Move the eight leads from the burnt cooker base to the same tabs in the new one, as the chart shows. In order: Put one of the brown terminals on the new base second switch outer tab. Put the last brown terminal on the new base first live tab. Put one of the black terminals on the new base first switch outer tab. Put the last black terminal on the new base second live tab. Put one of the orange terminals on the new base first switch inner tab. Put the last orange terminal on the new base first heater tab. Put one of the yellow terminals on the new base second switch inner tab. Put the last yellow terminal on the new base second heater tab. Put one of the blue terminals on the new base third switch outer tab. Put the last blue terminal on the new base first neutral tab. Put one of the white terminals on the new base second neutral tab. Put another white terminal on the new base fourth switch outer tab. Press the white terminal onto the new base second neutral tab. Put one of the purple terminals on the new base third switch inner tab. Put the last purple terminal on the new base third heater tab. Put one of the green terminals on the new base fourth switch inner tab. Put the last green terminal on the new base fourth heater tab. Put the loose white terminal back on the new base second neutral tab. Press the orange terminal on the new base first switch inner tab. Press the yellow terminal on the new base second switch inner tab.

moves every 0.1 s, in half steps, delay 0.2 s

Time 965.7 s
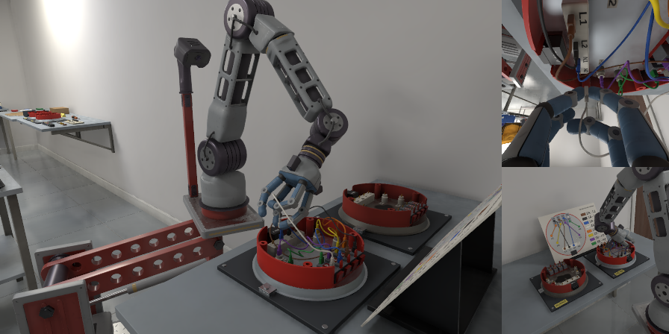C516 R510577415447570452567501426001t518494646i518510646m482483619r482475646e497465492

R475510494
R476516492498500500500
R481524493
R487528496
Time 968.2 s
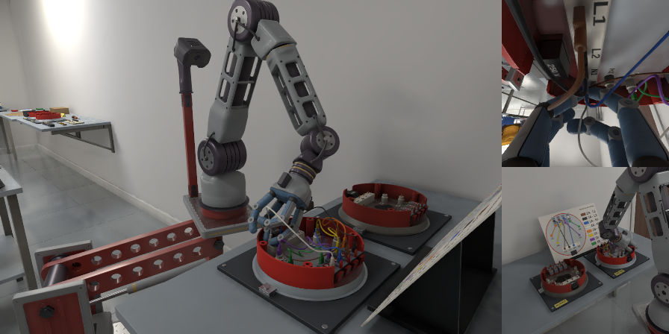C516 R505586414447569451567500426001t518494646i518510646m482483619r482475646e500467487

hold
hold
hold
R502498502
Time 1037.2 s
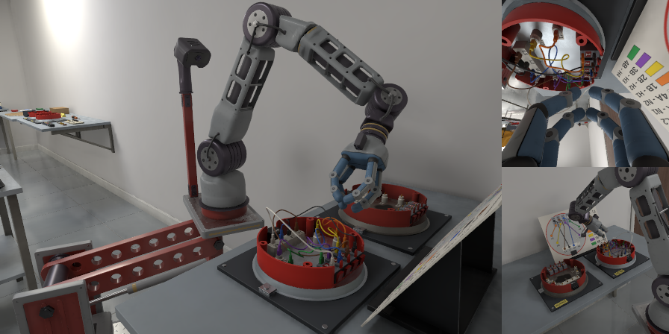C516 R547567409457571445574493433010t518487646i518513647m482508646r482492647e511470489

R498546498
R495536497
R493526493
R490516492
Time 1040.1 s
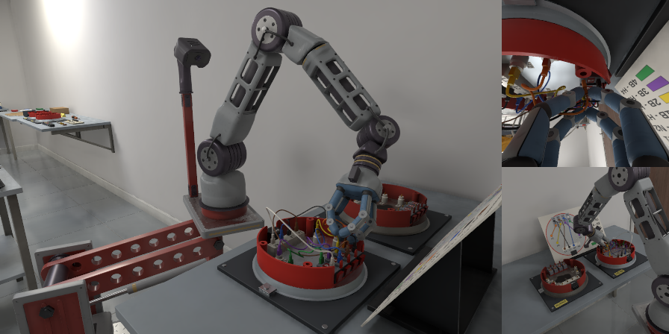C516 R544582406457571445574493433005t518491646i518512646m482507647r482493647e516474484

Ri500501500m500495499r500505498
Rt500515493i500479491m500476487r500524486
Rt500529482i500461475m500459469r500542468
Rt500537472i500453460m500450451r500551450
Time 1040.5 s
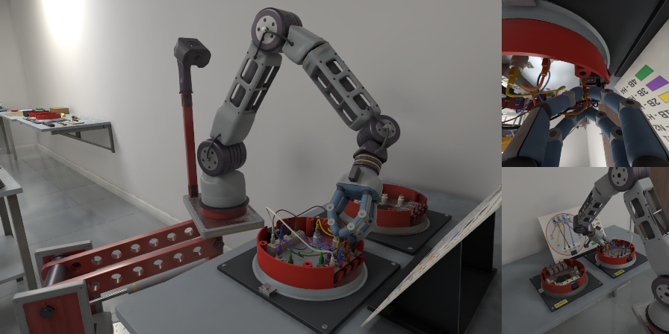C516 R545582406457571445574493433002t518492647i518510645m482506648r482495648e516474484

Rm500451452r500550451
Rt500531476i500458463m500451453
Rr500549452
hold
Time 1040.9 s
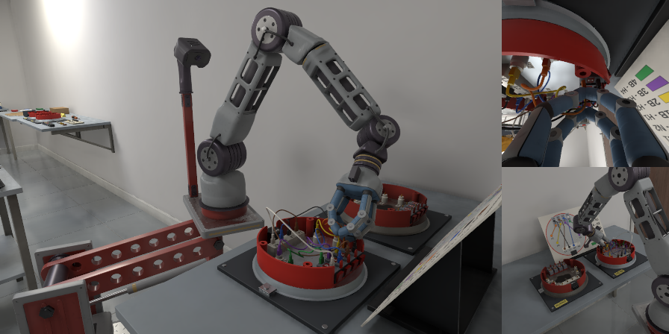C516 R544582406457571445574493433000t519497644i518505644m482505647r482496647e516474484

hold
hold
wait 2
Rt500499499i500490495
Rt500489503i500508503
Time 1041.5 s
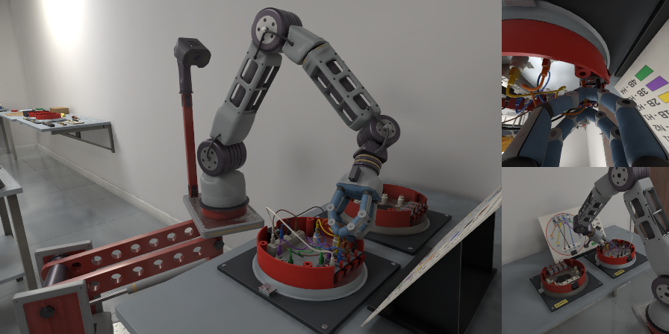C516 R545582406457572445574493433000t519497644i518505644m482505647r482496647e516474484

Ri500508503
Rt499487503
Ri500505502
Rt500498500i500503501
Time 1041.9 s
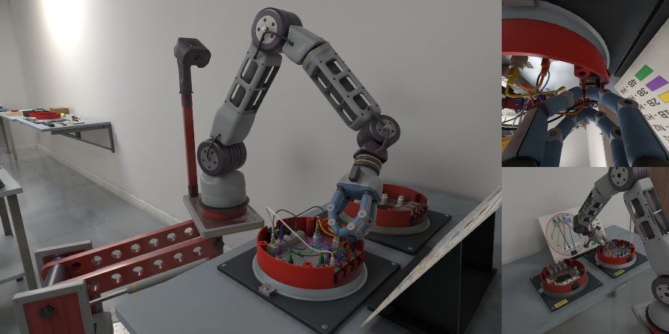C516 R545582406457571445574493433009t519486647i518511646m482505647r482496647e516474484

Rt500503499i500505501
Ri500506501
Ri500507502
Rt500501500i500508502
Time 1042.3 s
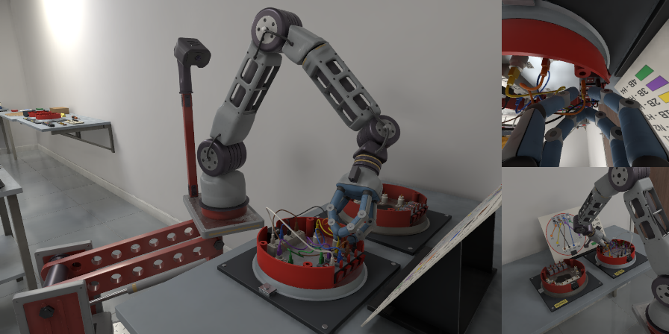C516 R544582406457571445574493433012t518484646i518512646m482505647r482496647e516474484

Ri500508503
hold
R500500498498498500500i500507503
R498504500494494499500i500506503
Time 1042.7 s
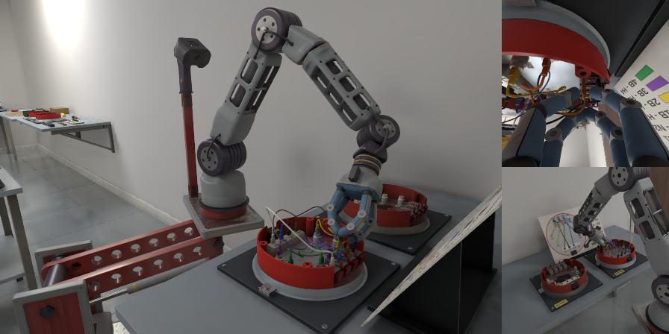C516 R544582406457571445574493433013t518485646i518514647m482505647r482496647e515474484

R498508502491490495500
R496512501491488495500i500505502
R496514499491490497500i500503500
R498512498496494501500i500501499
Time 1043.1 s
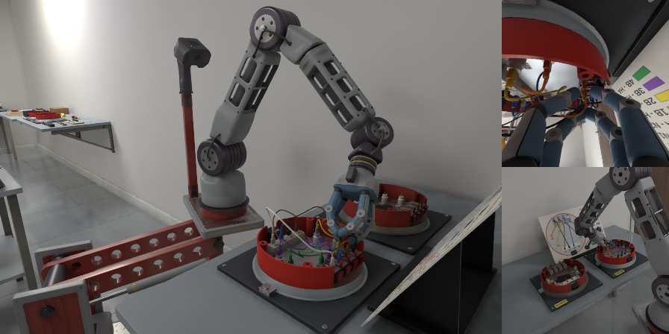C516 R544583407462569438578488439014t518485646i518515648m482505647r482496647e514472486

R500506498i500500498
Ri500498498
Ri500497498
Ri500498500
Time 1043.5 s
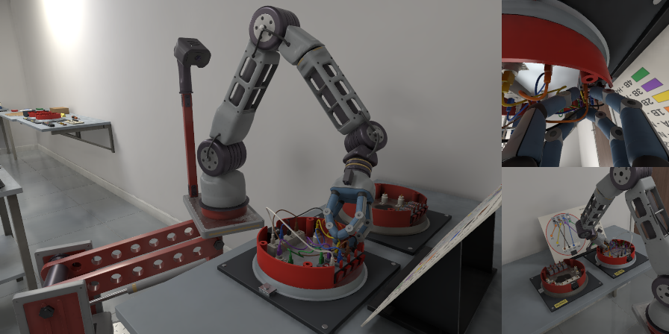C516 R544583406464568436580487441013t518485646i518514646m482505647r482496647e514472486

hold
R500504498i500500501
R499504496
hold
Ri500501501
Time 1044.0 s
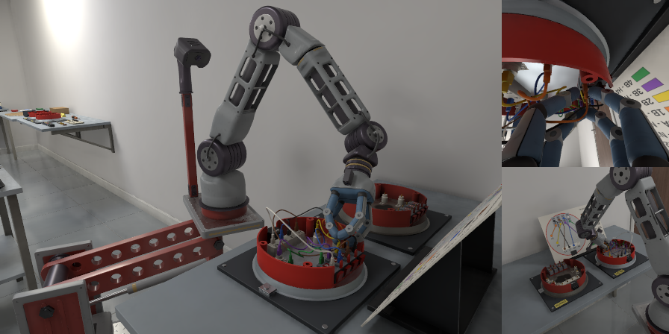C516 R544584406464568436580487441011t518485646i518512646m482505647r482496647e514473486

Ri500502501
Ri500503502
Rt500507500
Ri500494501
Ri500490500
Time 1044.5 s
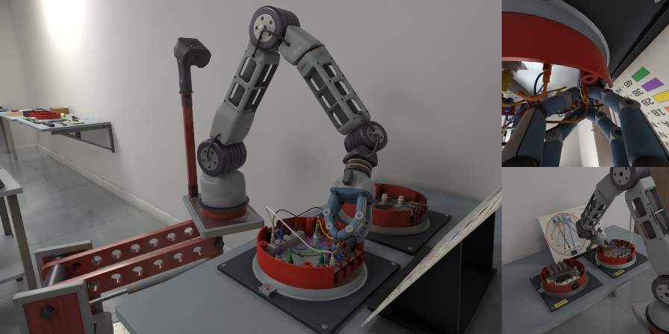C516 R544584406464568436580487441010t518486646i518512647m482505647r482496647e514472486

Ri500489499
Rt501503500i500487497
Rt501505499i500487494
Rt501507498i500489494
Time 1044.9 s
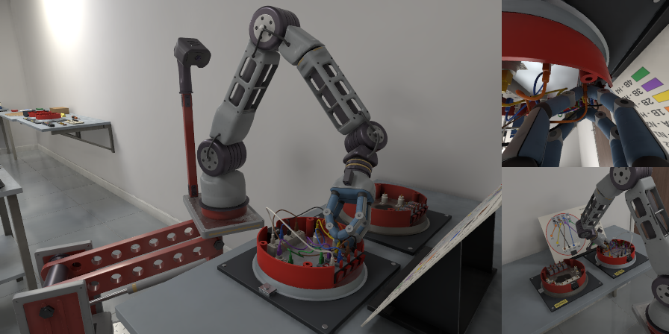C516 R544584406464568436580487441002t518490647i518508649m482505647r482496647e514472486

Rt500509496i500494495
Rt500511495i500497496
Rt499512494i500498496
hold
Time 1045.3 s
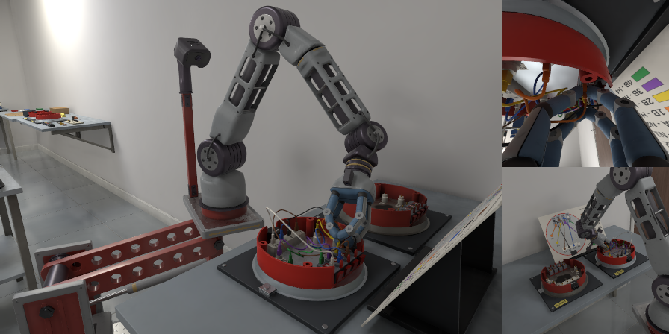C516 R544584406464568436580487441002t519491647i518509647m482505647r482496647e514473485

hold
hold
Rt500499500i500499500m500461470r500540469
R502504500t500511495i500482492m500481490r500519490
Rt500522487i500467480m500466477r500534476
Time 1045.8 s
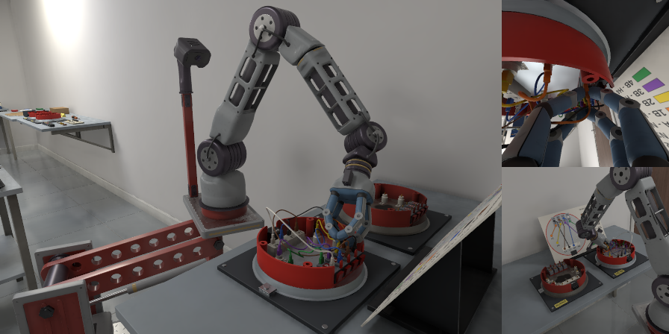C516 R543584406463568436580488441002t518494646i518512646m482505647r482496647e514473485

Rt500530479i500458468m500456464r500544463
Ri500459469
Rt501529480
Rt501528481
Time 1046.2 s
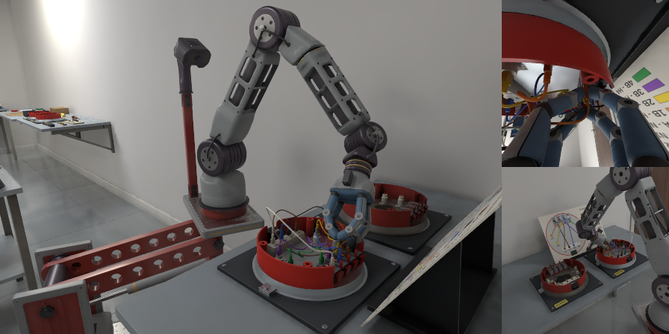C516 R543584406464568436580487441000t518494645i518510646m482505647r482496647e514473485

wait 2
R502506498t500532476i500454462m500452456r500548455
R502508498t500533475i500453460m500451454r500549453
R502510498
R502512498m500451453
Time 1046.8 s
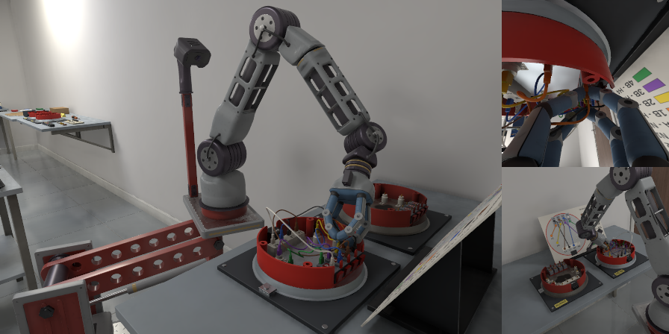C516 R543584406463568436580488441000t518495645i518510646m482505647r482496647e514473485

hold
hold
R502514498t501534473i500451456m500450449r500551449
R500516498t501536471i500450453m500449446r500552445
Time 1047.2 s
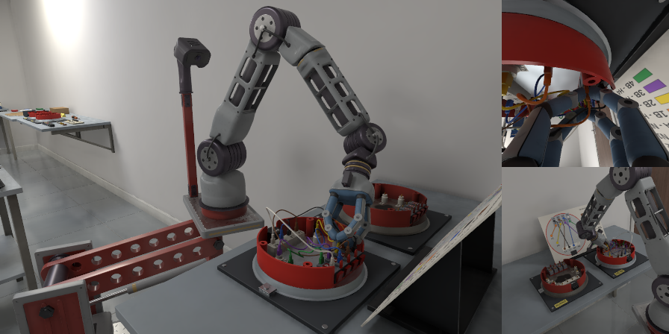C516 R543585406464568436580487441000t518495644i518510646m482505647r482496647e514473485

R500518498
R502520498i500449452
R502520498500500500500
hold
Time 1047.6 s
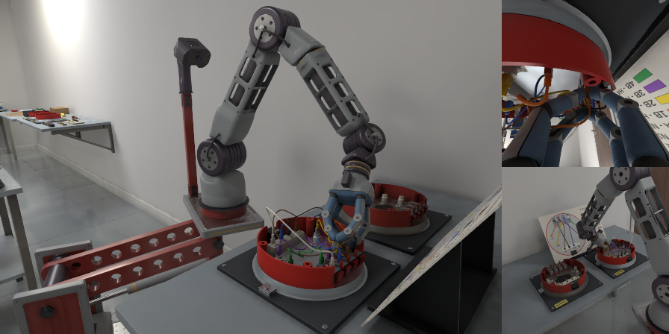C516 R543585406464568436580487441000t518496644i518510645m482504646r482496647e515473485

hold
R502510498
R504502497
R504502497
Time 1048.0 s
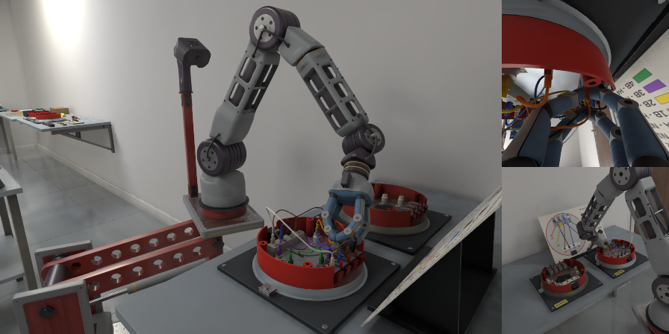C516 R543585406465568436580486441000t518496644i518510645m482504646r482496647e514473485

hold
hold
R504504499t500504496i500479488m500449446
Rt500487500i500512500
Rt500484499i500511499
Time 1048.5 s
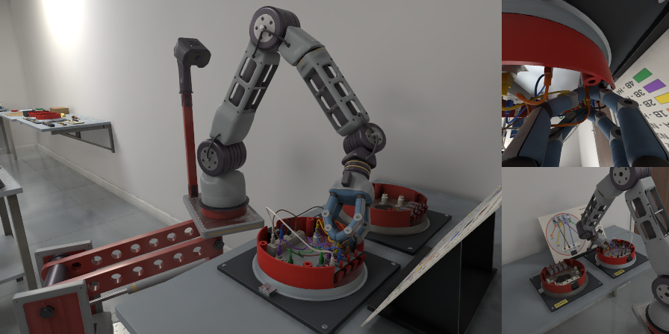C516 R543585406464568436580487441000t518495644i518510645m482504646r482496647e514473485

R500504500t500485499i500512499
Rt500499500i500515501
Rt500508501i500514504
Rt500510501i500510505
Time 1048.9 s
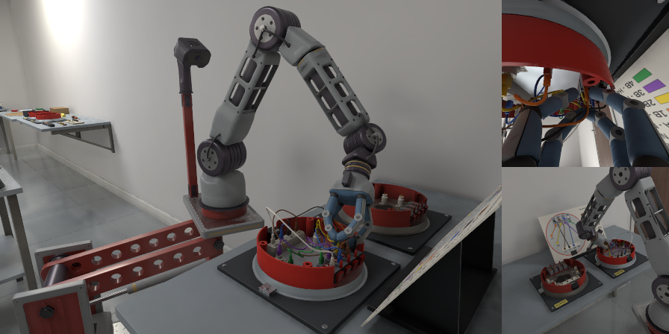C516 R543585406464568436580487441019t518479643i518514642m482504646r482496647e514473485

Rt500507500i500502504
Ri500496503
Ri500493503
Ri500493502
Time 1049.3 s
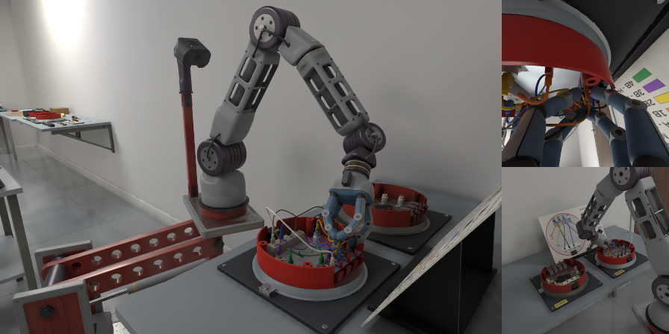C516 R543584406464568436580487441009t518490644i518515644m482504646r482496647e514473485

Ri500497503
R500504500i500502501
R502500502i500505499
R505494503i500511498
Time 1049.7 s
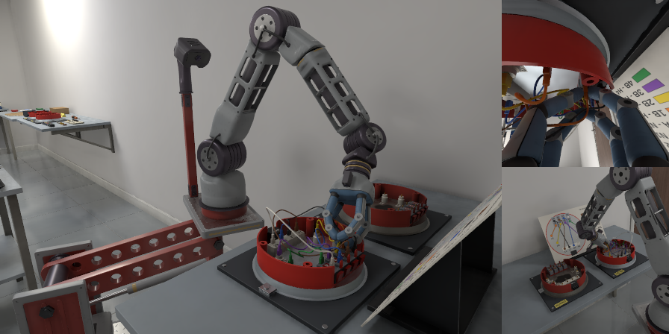C516 R544584406464568436580486441004t518490644i518510648m482504646r482496647e514473485

R509490505502502502500i500511498
R512488508505504503500i500507498
R514484510i500503498
R514482512t500500501i500498500
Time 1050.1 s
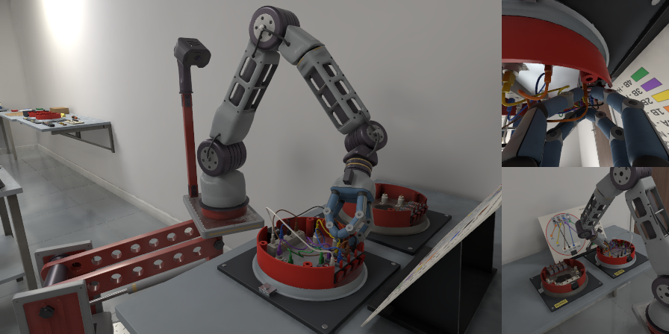C516 R545583407463568437579488440011t518490644i518517645m482504646r482496647e515472486

R510484508t500498502i500495501
Ri500495502
R500496500t500497502
hold
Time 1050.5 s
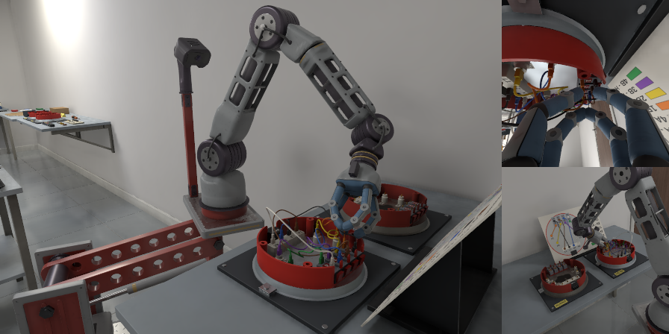C516 R547579409462569438579489439012t518489645i518517645m482504646r482496647e514472488

hold
R502492502
R505482503
R500466498505500495500
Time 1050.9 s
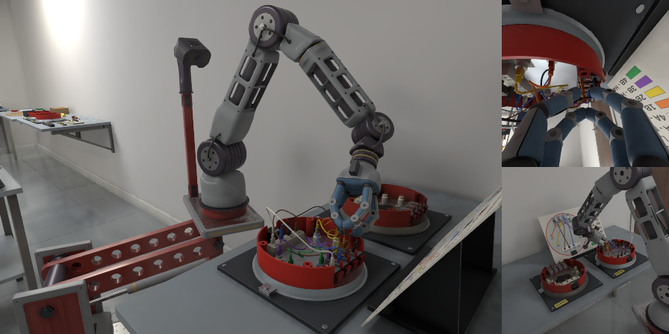C516 R547579409462569438579489439011t518487647i518515646m482504646r482496647e514471488

R490458492510500490500
R477464482511496484500
R471478475509492484500
R478488481505494491500
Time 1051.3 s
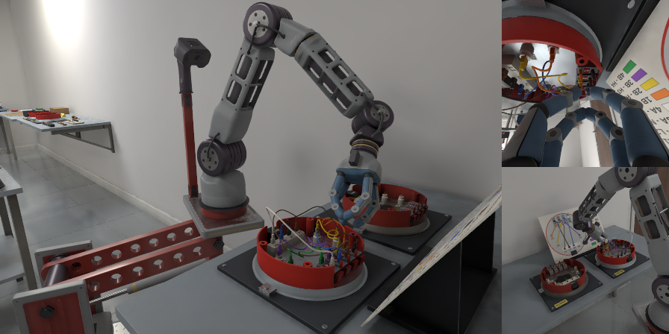C516 R546572408466573441579488439011t518487647i518515646m482504646r482496647e506468491

hold
hold
hold
R497516494
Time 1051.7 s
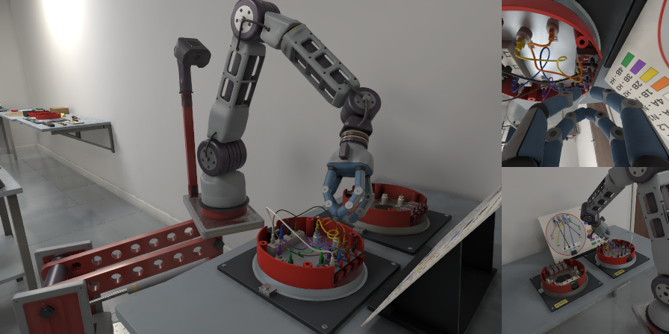C516 R543570405472577443580485442011t518487647i518515646m482504646r482496647e502466492

R494532489498500502500
R494538491
R495536495
R495530495
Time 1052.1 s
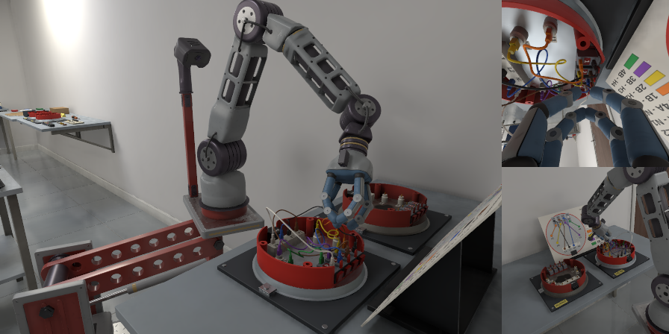C516 R542575403471576442580486442011t518487647i518515646m482504646r482496647e505468489

R493526495
R493522495
R493518493
R493516493
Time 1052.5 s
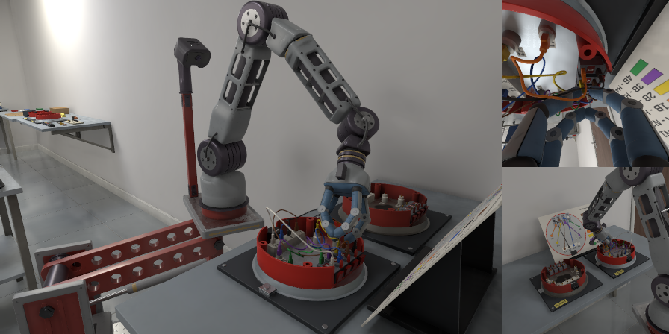C516 R540581402472576442580486442011t518487647i518515646m482504646r482496647e507469486

R493512493
R493510495i500500501
R495508495i500502502
R497506496i500503502
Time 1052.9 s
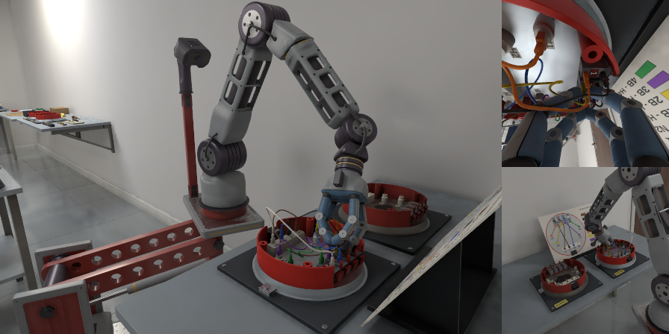C516 R539584401472576442580486442010t518487647i518513646m482504646r482496647e507470484

Ri500505502
Ri500507502
Ri500509503
Ri500510503
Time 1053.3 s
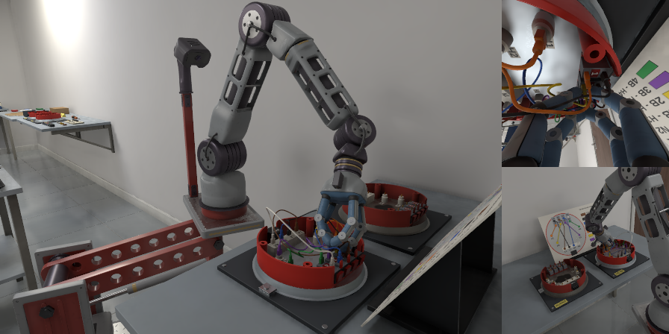C516 R539584401472576442580485442010t518487647i518513646m482504646r482496647e507470484

Ri500511503
Ri500513502
R497504496
Ri500514502
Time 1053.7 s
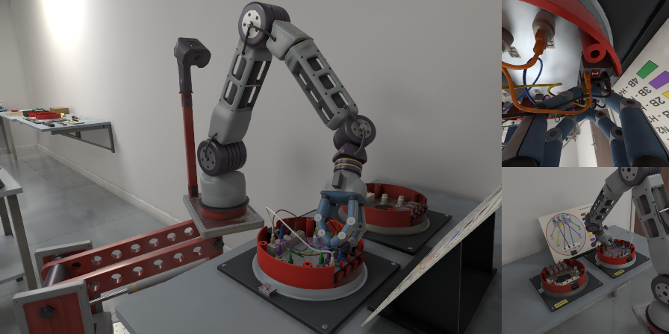C516 R539584401472576442580486442010t518487647i518514647m482504646r482496646e507470484

Ri500514503
Ri500514504
R499504496500502500500i500514505
Ri500512505
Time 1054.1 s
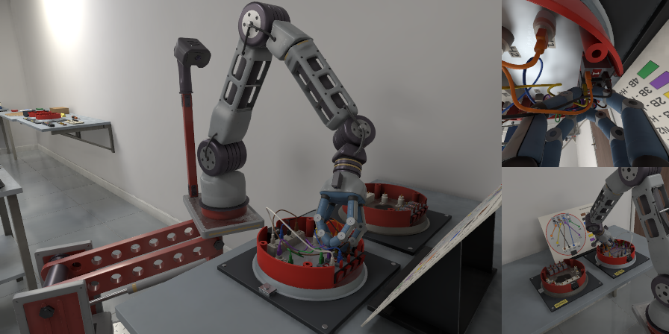C516 R539584401472576442580486442012t518487647i518515646m482505646r482496646e507470484

Ri500511505
R500500500500500500500
hold
Ri500511502
Ri500510501
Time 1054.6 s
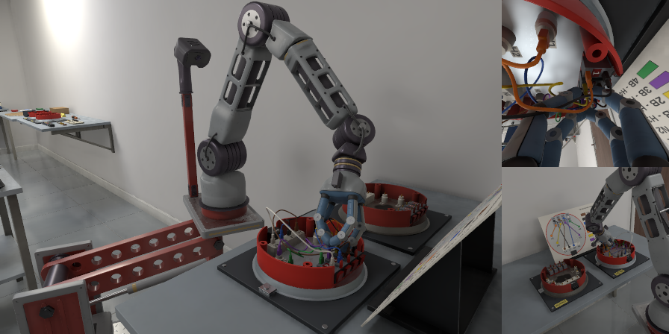C516 R539584401472577442580486442012t518487647i518515648m482505646r482496646e507470484

Ri500509499
Ri500509498
R501504496i500508499
R499506492500502500500i500506500
R499506492i500504503
Ri500500504
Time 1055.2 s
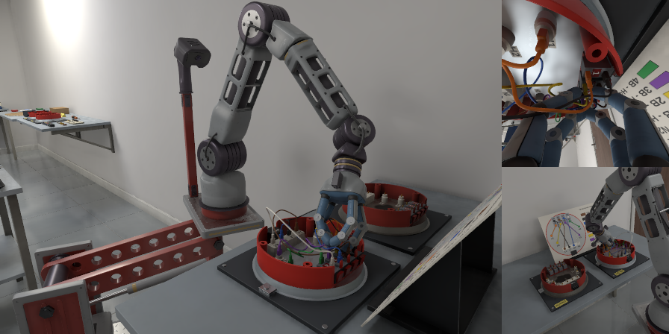C516 R539584401472577442580486442013t518487647i518516644m482505646r482496646e507470484

R499506496500502502500i500494503
R500500500500500500500i500492502
R500500500i500496503
Ri500501502
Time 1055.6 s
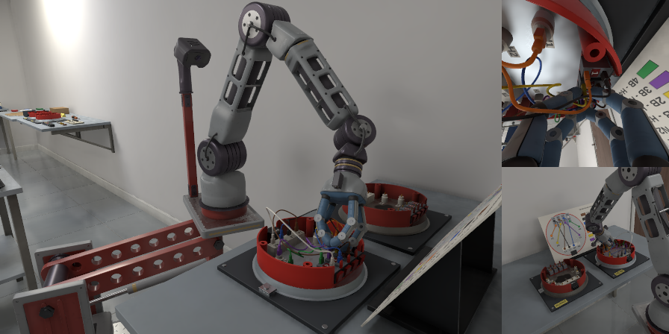C516 R539584401471576442580486442008t518487647i518511646m482504646r482496646e507470484

Ri500506500
hold
Ri500507498
R500504498i500509498
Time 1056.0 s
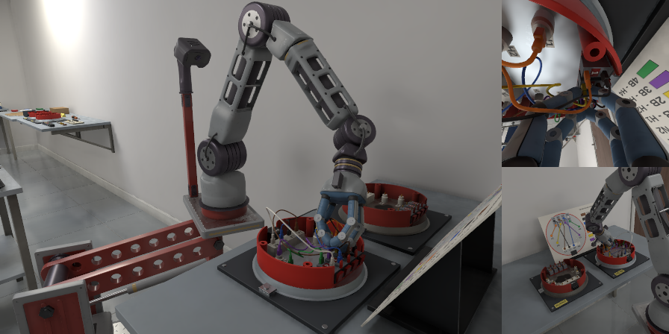C516 R539584401472577442580486442008t518487647i518511647m482504646r482496646e507470484

R497504496500502502500i500510498
Ri500511500
Ri500511504
Ri500505505
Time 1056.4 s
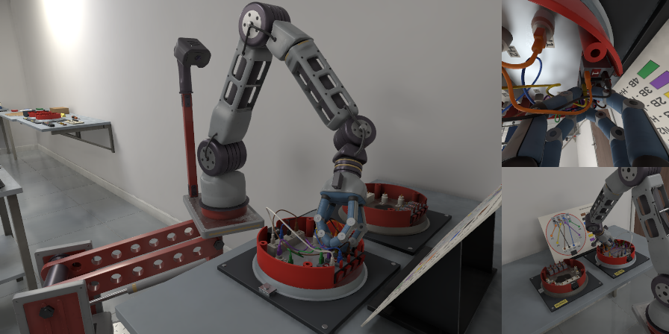C516 R538584401471576442580486441011t518487647i518515643m482505646r482496646e508470484

R500500500i500498504
Ri500495503
Ri500495503
Ri500497503
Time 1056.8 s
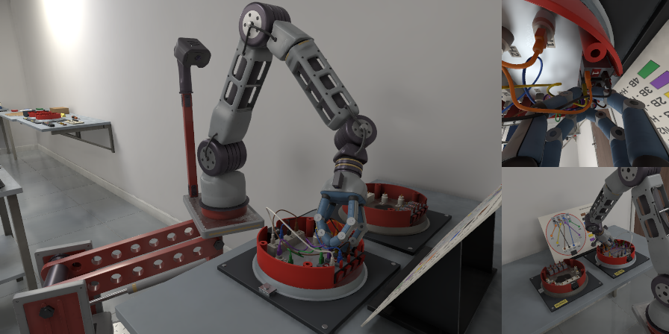C516 R539584401471576442580486442011t518487647i518514646m482505646r482496646e507470484

Ri500501502
Ri500504499
R497504496i500510498
Ri500511498
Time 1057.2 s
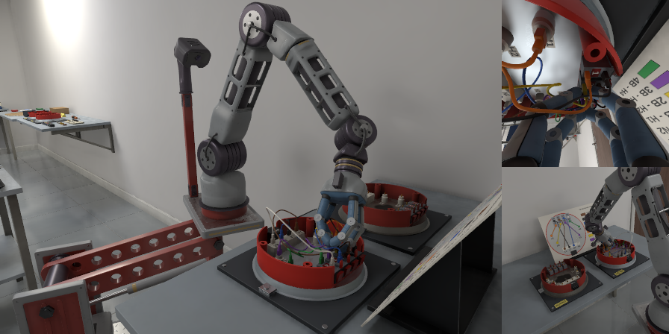C516 R539584401471576442580486441008t518487647i518511649m482505646r482496646e507470484

R497504496i500511498
Ri500513499
Ri500513501
Ri500513505
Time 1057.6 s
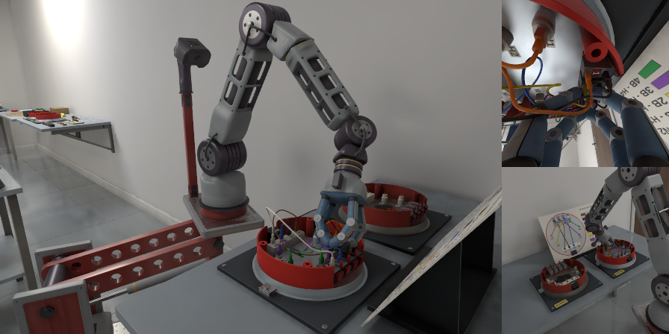C516 R538584401471576442580487441011t518487647i518514644m482505646r482496646e508470484

Ri500504504
R500500500500500500500i500496503
Ri500492502
Ri500490502
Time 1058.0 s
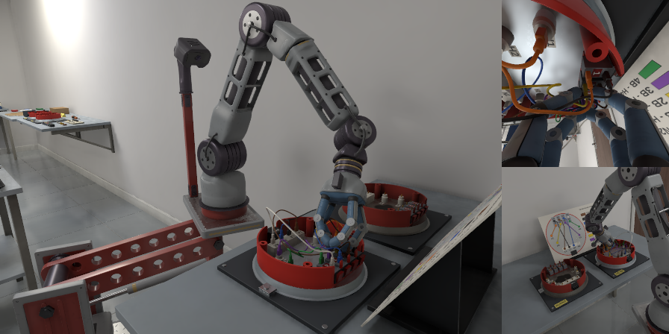C516 R538584401471576442580486442012t518487647i518515644m482505646r482496646e507470484

Ri500495502
Ri500502501
Rt500501500i500504499
Rt500505500i500498498
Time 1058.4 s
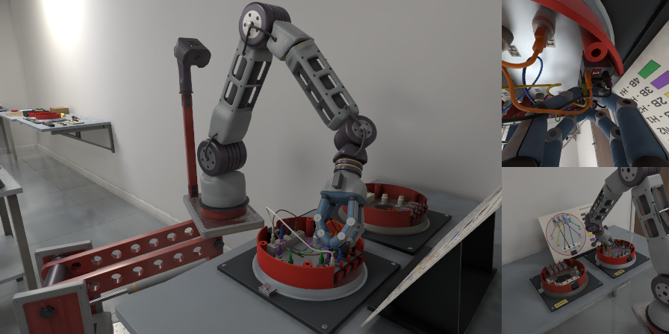C516 R538584401471576442580487442006t518487647i518510648m482505646r482496646e507470484

hold
hold
Rt500503500i500496500
Rt500505499i500494500
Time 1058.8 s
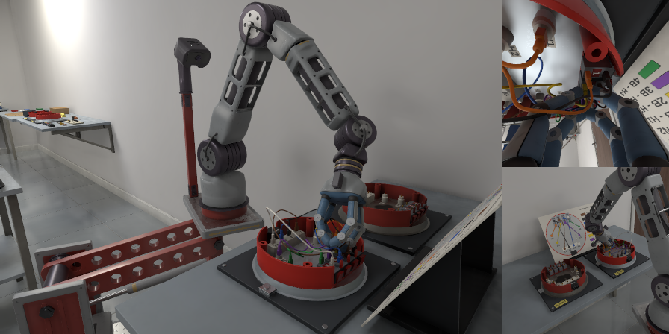C516 R538584401471576442580487442004t518490647i518510647m482505646r482496646e507470484

Rt501506498i500492499
Rt501507497i500490498
Rt501507496i500489496
Rt500508495i500489494
hold
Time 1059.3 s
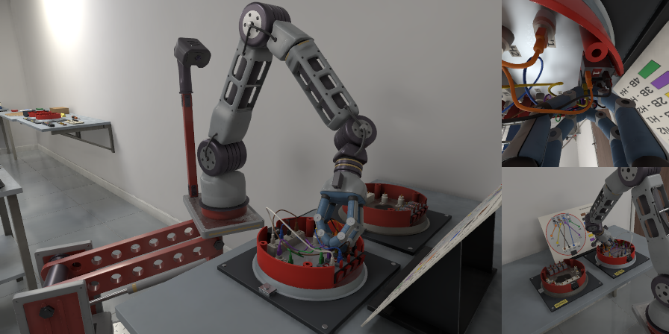C516 R538584401471576442580487441002t519491647i518509648m482505646r482496646e507470484

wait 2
Rt500499500i500498499m500450450r500550450
R500504498t500510495i500481491m500469480r500532479
R499506496500500498500t500522487i500466478m500468478
Rt499531480i500456466m500457465r500542465
hold
